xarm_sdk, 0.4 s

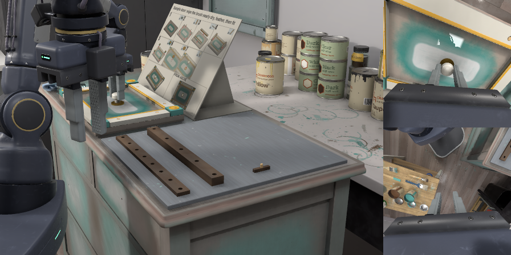R 353 -183 237, -1 0 -100, 50 86 -1, 26. L 163 584 51, -1 0 -100, -77 64 1, 28. Base. Camera 587 -814 480, -14 93 -35, 99 14 -1
right.set_servo_cartesian([353.0, -183.1, 237.3, -179.7, -0.2, 149.8])
right.set_gripper_position(203)
left.set_servo_cartesian([162.9, 584.3, 51.0, 179.6, 0.0, -129.5])
left.set_gripper_position(216)
base.move(0.0, 0.0, 0.0)

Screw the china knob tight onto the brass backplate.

right.set_servo_cartesian([352.8, -183.5, 237.3, -179.7, -0.2, 149.8])
left.set_servo_cartesian([162.5, 584.6, 51.1, 179.6, 0.0, -181.4])
left.set_gripper_position(0)
base.move(0.0, -0.1, 0.0)
